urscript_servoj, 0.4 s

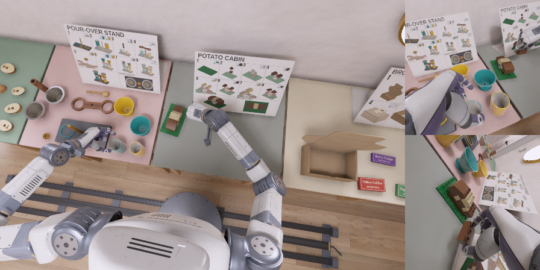R joints 35 17 -50 90 42 -57 -44, 575 12 885, 43 -5 -90, 12 99 0, 28, tips 15 17 124, 15 74 125, 6 45 63, -10 42 57, -22 42 51. L joints -66 69 38 123 89 -28 13, 368 354 952, 0 -50 -87, -100 0 0, 40, tips 15 -9 124, 15 -84 126, 6 -44 74, -10 -40 66, -21 -40 59. Torso joints 783. Base. Camera 198 -68 1904, 26 4 -96, 15 -99 0
servoj([0.6161, 0.2997, -0.8680, 1.5733, 0.7272, -0.9985, -0.7762]) # right
rq_move(182) # right
set_thumb([0.015, 0.017, 0.124]) # right
set_index([0.015, 0.074, 0.125]) # right
set_middle([0.006, 0.045, 0.063]) # right
set_ring([-0.010, 0.042, 0.057]) # right
set_little([-0.022, 0.042, 0.051]) # right
servoj([-1.1436, 1.1961, 0.6709, 2.1416, 1.5500, -0.4906, 0.2326]) # left
rq_move(149) # left
set_thumb([0.015, -0.009, 0.124]) # left
set_index([0.015, -0.084, 0.126]) # left
set_middle([0.006, -0.044, 0.074]) # left
set_ring([-0.010, -0.040, 0.066]) # left
set_little([-0.021, -0.040, 0.059]) # left
set_torso([0.783])
set_base([0.000, 0.000, 0.0000])

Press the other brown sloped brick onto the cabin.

servoj([0.6935, 0.0564, -0.9083, 1.3649, 0.5943, -0.9932, -0.7143]) # right
rq_move(223) # right
set_thumb([0.015, 0.033, 0.121]) # right
set_index([0.017, 0.058, 0.122]) # right
set_ring([-0.010, 0.042, 0.056]) # right
set_little([-0.021, 0.041, 0.052]) # right
servoj([-1.1435, 1.1961, 0.6689, 2.1421, 1.5484, -0.4881, 0.2336]) # left
rq_move(150) # left
set_thumb([0.016, -0.009, 0.124]) # left
set_index([0.016, -0.084, 0.126]) # left
set_ring([-0.010, -0.041, 0.065]) # left
set_little([-0.021, -0.040, 0.060]) # left
set_base([0.000, 0.000, 0.0003])
